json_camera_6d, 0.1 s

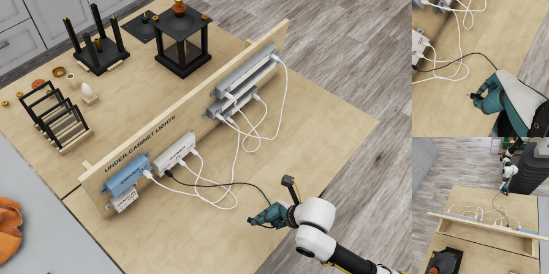R 148 244 995, -77 47 42, 37 -20 91, 2, tips 16 34 124, 16 57 125, 6 45 63, -10 43 56, -22 42 51. Base. Camera 1058, 0 -57 -82
{"arm": {"position": [0.148, 0.244, 0.995], "rotation": [-0.511, -0.859, 0.016, 0.372, -0.205, 0.905], "gripper": 0.002, "thumb": [0.016, 0.034, 0.124], "index": [0.016, 0.057, 0.125], "middle": [0.006, 0.045, 0.063], "ring": [-0.010, 0.043, 0.056], "little": [-0.022, 0.042, 0.051]}, "base": [0.000, 0.000, 0.000]}

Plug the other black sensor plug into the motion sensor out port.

{"arm": {"position": [0.150, 0.244, 0.995], "rotation": [-0.511, -0.860, 0.016, 0.372, -0.204, 0.905], "gripper": 0.000, "thumb": [0.018, 0.043, 0.121], "index": [0.017, 0.047, 0.122], "middle": [0.006, 0.045, 0.062], "ring": [-0.011, 0.043, 0.055], "little": [-0.022, 0.042, 0.051]}, "base": [0.002, 0.021, 0.049]}
